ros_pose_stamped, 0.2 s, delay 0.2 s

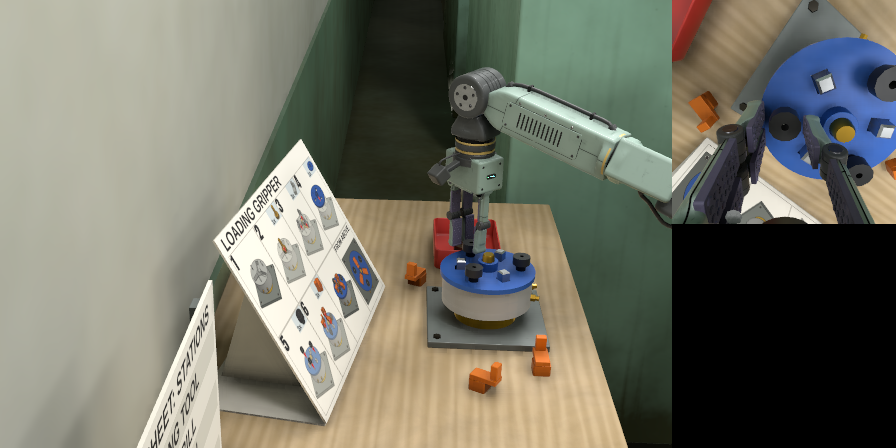R 634 246 990, -1 0 -100, -81 58 1, 33. Base. Camera 289 1679 1656, 34 -85 -40, -93 -38 0
pose: {position: {x: 0.6341, y: 0.2457, z: 0.9896}, orientation: {x: 0.456, y: -0.890, z: -0.002, w: 0.004}}
gripper: {position: 0.0334}
base: {forward: 0.0000, left: 0.0000, turn_left: 0.000}

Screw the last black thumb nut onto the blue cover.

pose: {position: {x: 0.6345, y: 0.2457, z: 0.9902}, orientation: {x: 0.803, y: -0.595, z: -0.003, w: 0.001}}
base: {forward: 0.0001, left: 0.0000, turn_left: 0.000}
